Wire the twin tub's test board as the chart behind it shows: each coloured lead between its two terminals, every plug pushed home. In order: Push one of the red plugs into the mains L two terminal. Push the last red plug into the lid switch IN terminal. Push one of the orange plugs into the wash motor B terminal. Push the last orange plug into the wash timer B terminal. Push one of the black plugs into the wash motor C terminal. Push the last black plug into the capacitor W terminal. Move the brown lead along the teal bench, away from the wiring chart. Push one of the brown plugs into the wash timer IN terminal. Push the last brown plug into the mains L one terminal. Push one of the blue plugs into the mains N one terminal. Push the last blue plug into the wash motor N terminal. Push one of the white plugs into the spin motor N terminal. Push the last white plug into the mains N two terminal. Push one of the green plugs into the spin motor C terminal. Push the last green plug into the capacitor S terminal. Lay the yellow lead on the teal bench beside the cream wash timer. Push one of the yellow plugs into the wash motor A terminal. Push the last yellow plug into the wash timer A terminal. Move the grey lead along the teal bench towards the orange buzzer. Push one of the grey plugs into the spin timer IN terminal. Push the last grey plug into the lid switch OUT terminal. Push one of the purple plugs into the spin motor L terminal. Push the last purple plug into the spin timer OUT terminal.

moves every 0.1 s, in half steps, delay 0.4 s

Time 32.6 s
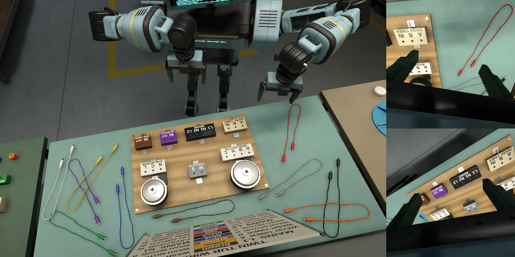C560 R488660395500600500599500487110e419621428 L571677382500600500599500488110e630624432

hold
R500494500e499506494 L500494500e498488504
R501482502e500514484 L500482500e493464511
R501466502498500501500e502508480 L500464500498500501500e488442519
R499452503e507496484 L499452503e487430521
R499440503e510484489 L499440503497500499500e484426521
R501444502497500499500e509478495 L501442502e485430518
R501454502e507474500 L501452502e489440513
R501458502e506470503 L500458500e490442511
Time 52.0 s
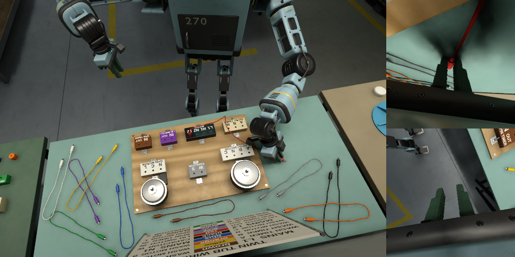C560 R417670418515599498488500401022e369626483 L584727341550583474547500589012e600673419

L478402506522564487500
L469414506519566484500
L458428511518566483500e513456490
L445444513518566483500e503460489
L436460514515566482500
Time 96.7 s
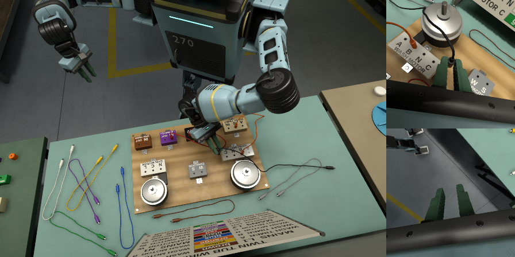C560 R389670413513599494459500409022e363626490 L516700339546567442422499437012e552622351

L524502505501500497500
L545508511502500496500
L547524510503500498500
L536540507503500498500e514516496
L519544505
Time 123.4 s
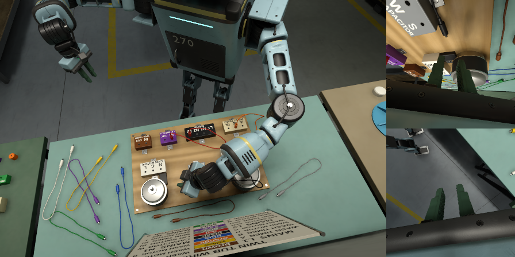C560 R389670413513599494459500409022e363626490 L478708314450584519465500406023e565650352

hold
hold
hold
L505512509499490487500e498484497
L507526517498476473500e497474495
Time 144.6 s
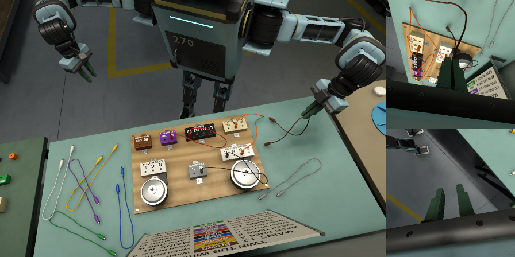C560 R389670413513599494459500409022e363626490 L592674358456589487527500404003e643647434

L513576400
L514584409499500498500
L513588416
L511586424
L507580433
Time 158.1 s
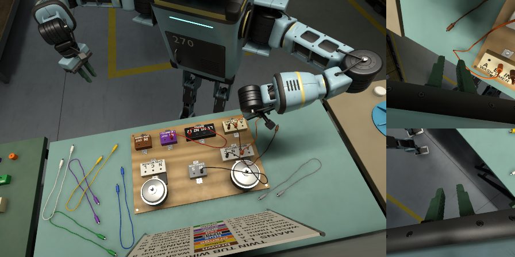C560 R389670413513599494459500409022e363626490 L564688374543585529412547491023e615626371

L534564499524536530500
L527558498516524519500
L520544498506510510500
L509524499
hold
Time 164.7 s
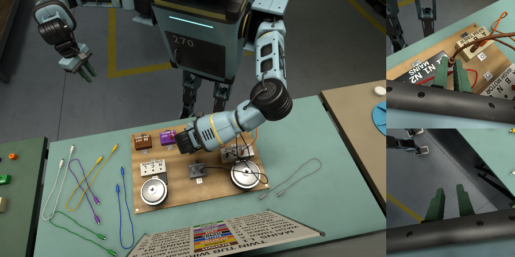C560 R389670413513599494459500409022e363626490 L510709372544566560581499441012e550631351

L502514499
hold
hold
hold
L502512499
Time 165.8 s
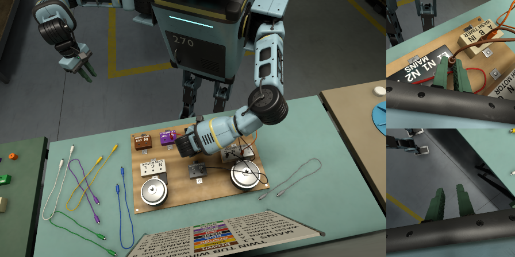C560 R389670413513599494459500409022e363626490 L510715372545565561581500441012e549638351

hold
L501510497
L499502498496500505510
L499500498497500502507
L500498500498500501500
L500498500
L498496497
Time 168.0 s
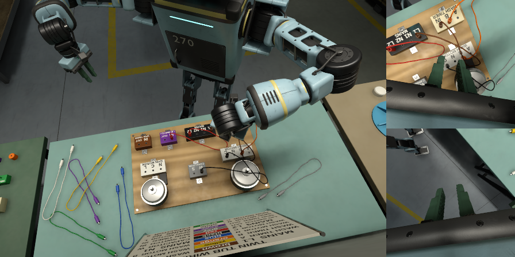C560 R389670413513599494459500409022e363626490 L530677349516595528589498454023e591610360

hold
L500500500500500500500
hold
hold
B501497505
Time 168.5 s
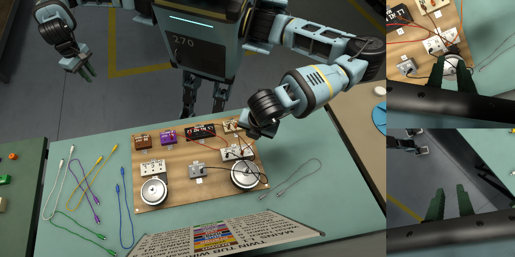C560 R389670413513599494459500409022e363626490 L544670342506599514591500459023e609613369

B502492513
B504486523
L496500500 B506481532
B508476541
B510472547
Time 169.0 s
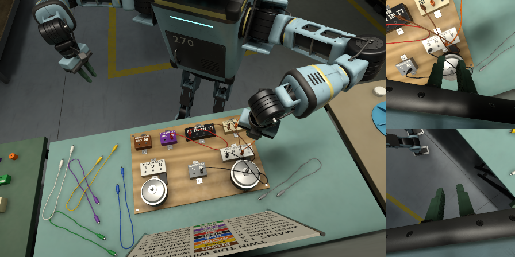C560 R389670412513599494459500409022e362626490 L544670343506599514591500459023e609613369

B511469554
B512467558
B513465560
B513464562
B513464562
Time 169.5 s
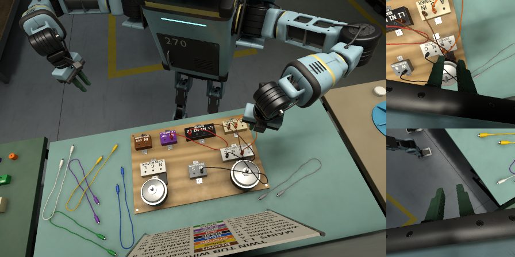C560 R385670399514599496471500404022e349626472 L548670349504599515596500471023e609613384

B512466559
B512467557
B511470552
B509474545
B507478537
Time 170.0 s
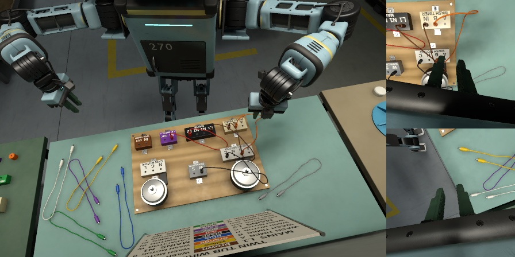C560 R382670374515599499493500400022e331626438 L552670362501599515600500493023e604613410

B506483530
B504488521
B502494511
hold
hold
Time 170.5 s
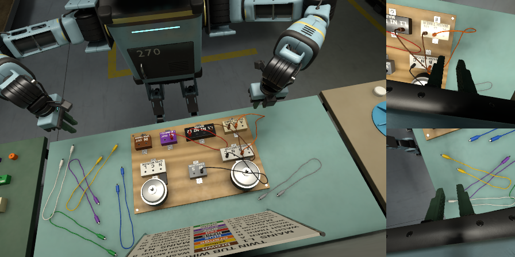C560 R384670354515599502512500401022e323626407 L554670373498599515599500511023e596613430

R519512489
R535528473503504501500
R547538461510520506500
R551540456520540511500
R550538462525552515500
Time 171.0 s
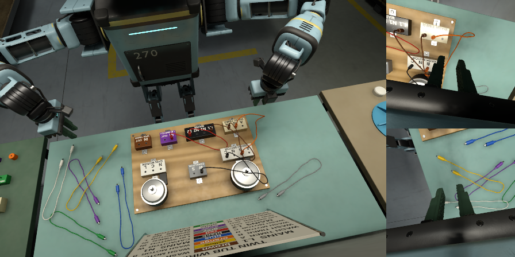C560 R386670350515599502516500401022e322626400 L554670376497599515599500515023e594613434

R544536468524556518500
R538536471524558521500
R535536473523558524500e571498443
R532538475522556526500
R530538476520556530500
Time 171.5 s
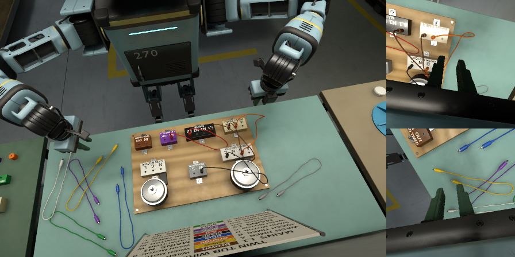C560 R397679341509599512490513401022e334626384 L554670376497599515599500515023e594613434

R527542479518554531500
R526546480516554532500
R522550482517552534500
R520554483516550535500
R520554486512542532500
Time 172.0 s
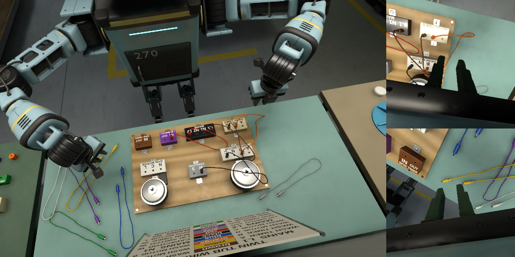C560 R407690333498595532438524425022e353627369 L554670376497599515599500515023e594613434

R518552487507534528500
R515544489503520517500
R511538491502508508500
R506522494
R502508496
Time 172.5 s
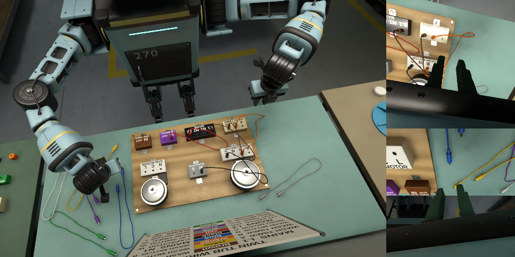C560 R413703329489587549406507466022e374635361 L554670376497599515599500515023e594613434

hold
hold
R496520509505500501500
R489540518514500504500
R487554521519500505500
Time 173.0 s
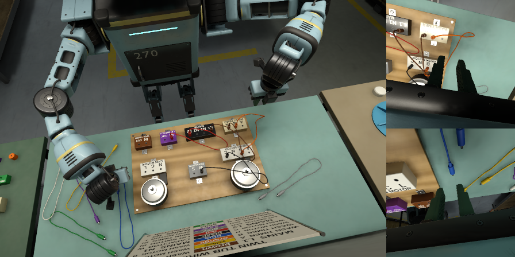C560 R415711327486584552403500475022e382641360 L554670376497599515599500515023e594613434

R488552519519502505500
R492550514514502504500
R495544507507500500500
R499532503
R500522500
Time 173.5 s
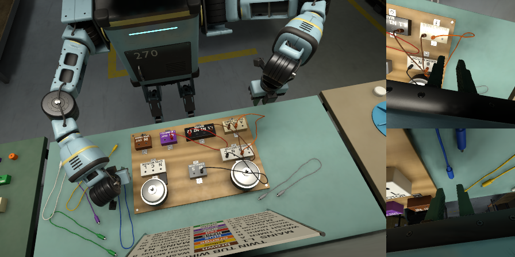C560 R413718330484579559403500475022e386647360 L554670376497599515599500515023e594613434

R500512500
hold
hold
R500502500500500500477
hold
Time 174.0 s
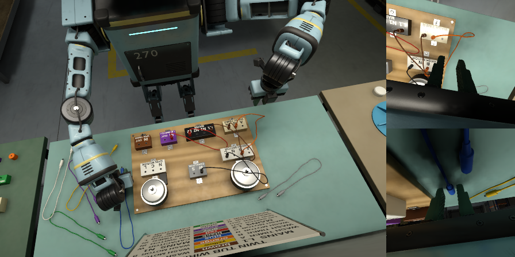C560 R412728332484575564403501475022e394656362 L554670376497599515599500515023e594613434

hold
hold
hold
hold
hold
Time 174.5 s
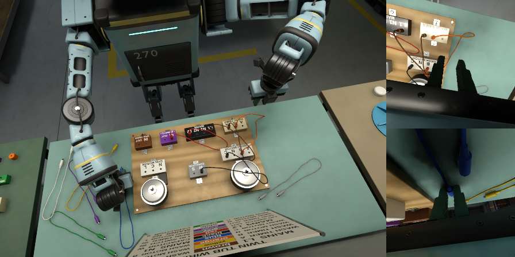C560 R412728332484575564403500475011e394656362 L554670376497599515599500515023e594613434

R506474503
R510446506
R509422504494500494500
R511416507488498488500
R515406510481498483500e419420503
R521394513476498479500e416414512
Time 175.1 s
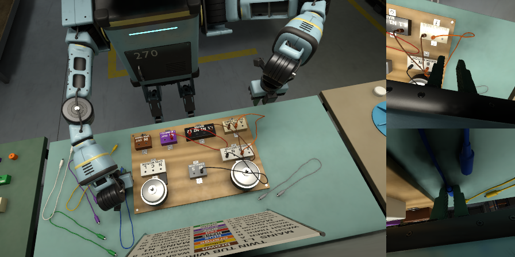C560 R413727332484575565403500475011e393655361 L554671376497599515599500515023e594613434

R536390518472496475500
R558406531466494473500
R580428542462494471500
R598460549461492472500
R610484554458492471500
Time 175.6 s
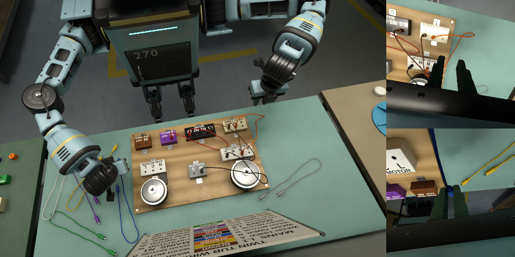C560 R417703334492585553404508473011e373635361 L554670376497599515599500515023e594612434

R614496556454492473500
R614500556452492473500
R614502556453490474500
R614504556452490477500
R614504556451492480500e587488479
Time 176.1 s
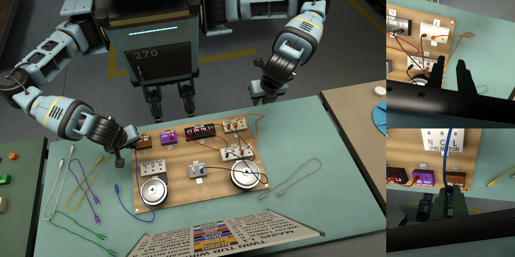C560 R439687345512597520410519461011e362625365 L554670376497599515599500515023e594613434

R613502555452492482500e606494480
R614502556453492483500e627504484
R610512554457494486500e641520492
R609520552458496487500e648530504
R597532548463498489500e639540516
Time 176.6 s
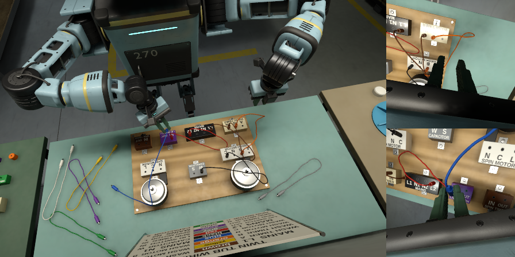C560 R469687360533592479418517446011e376622362 L554670376497599515599500515023e594613434

R579540540470498492500e615544523
R558546529479498496500e586542524
R539542519e557534518
R522530510497500499500
R509516504
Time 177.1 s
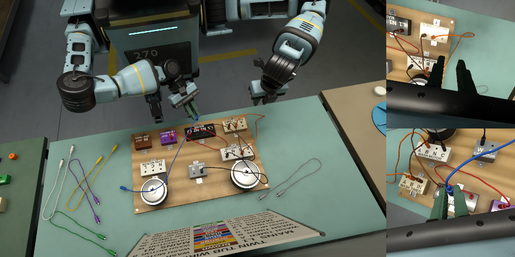C560 R498691375545573449422504437011e412627361 L554670376497599515599500515023e594612434

hold
hold
hold
hold
R488504479499500498500
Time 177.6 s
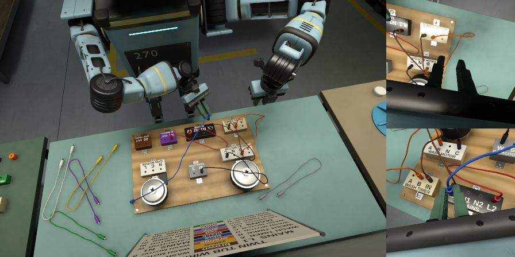C560 R507700380547567443423500436011e426635365 L554670376497599515599500515023e594613434

R478510462496500498500
R476526463
R483542475499500498500
R492542486499500498500e493522500
R498536497e502516503
R500524500
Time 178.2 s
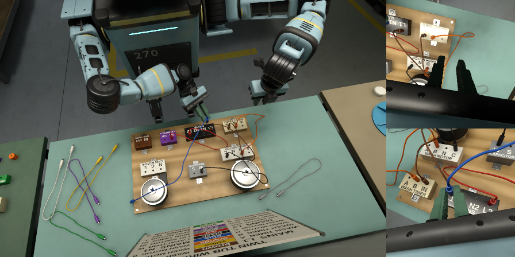C560 R505701376548566442423500437011e423635364 L554670376497599515599500515023e594613434

R500518500
R499510498
R500504496
R500500496
R500500496
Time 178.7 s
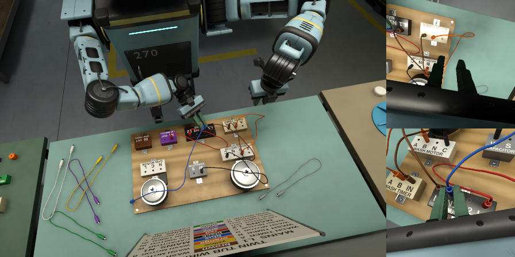C560 R503710372549565441423500436011e420640364 L554670376497599515599500515023e594612434

R499502498
R499506498
R500512500
R500516500
R500514500
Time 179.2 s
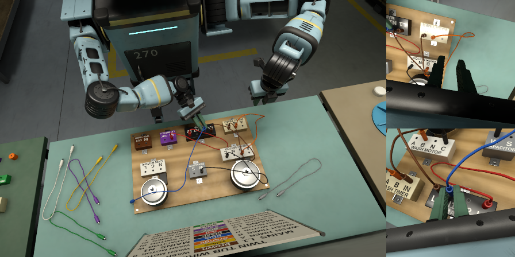C560 R503712371549565441423500436011e420641364 L554670376497599515599500515023e594612434

hold
hold
hold
hold
R500512500
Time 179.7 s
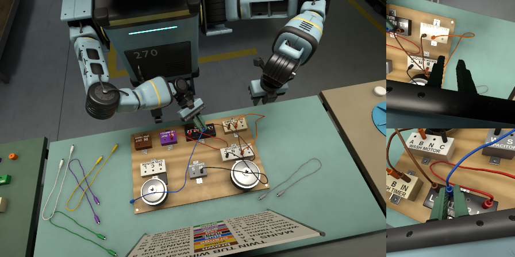C560 R502714371549564441423500436011e420643364 L554670376497599515599500515023e594612434

R500518500
R500524500
R500526500
R500520500
hold
hold
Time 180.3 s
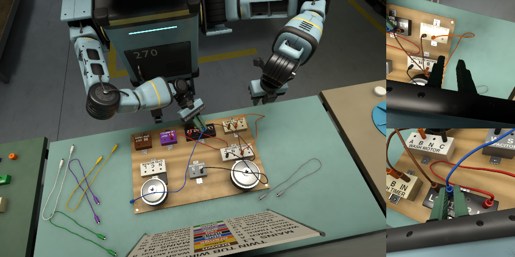C560 R502715371549564441423500437011e420644364 L554670376497599515599500515023e594612434

R500510500
R500502500505500504510e503490498
R500500500504500502507
hold
hold
R497498502
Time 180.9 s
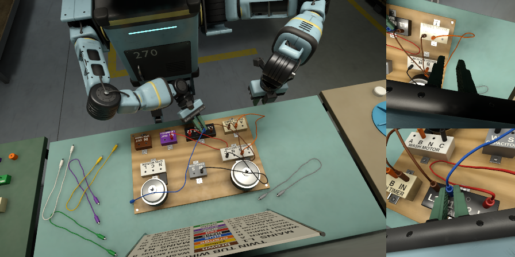C560 R502715371549563440423500437011e420645364 L554671376497599515599500515023e594613434

R488486512
R480468525
R471448538
R467432542501500502504e493458495
R476418530e494444497
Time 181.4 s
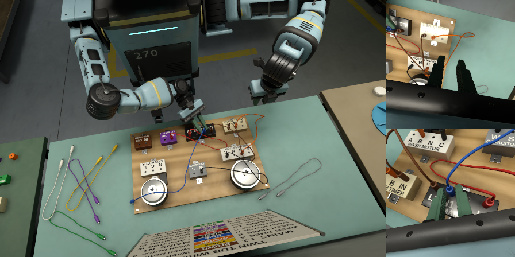C560 R502715372549564441423501437018e420644364 L554670376497599515599500515023e594613434

R495410515e495440499
R513420502e498448501
R522436494e504460502
R525454492e506472503
R525472492
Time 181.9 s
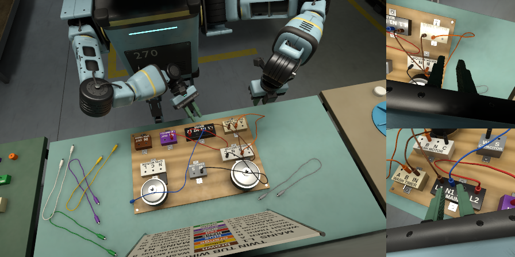C560 R496700380549565441423500436022e418635362 L554670376497599515599500515023e594613434

R516486495
R506496499
hold
hold
B500500502
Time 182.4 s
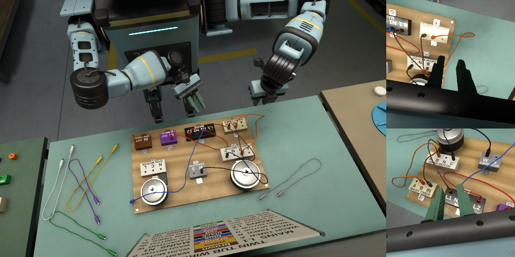C560 R501684379548565441423500436022e418625363 L554670376497599515599500515023e594613434

B501503510
B502509526
B502516542
B502521556
B502524563
